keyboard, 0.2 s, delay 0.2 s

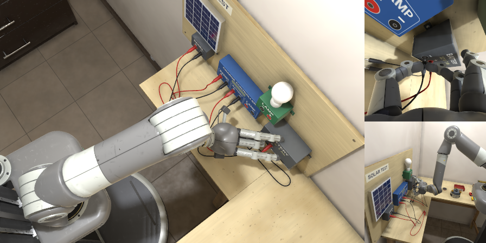R 247 1254 332, 92 38 5, 36 -81 -47, 3, tips 0 -16 159, 30 94 177, 0 10 160, -30 94 177. Base. Camera 1388, 0 95 30, 100 0 0

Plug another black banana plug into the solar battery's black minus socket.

> d3 w3 x3 thumb 0 4 -4 middle 0 -5 -5
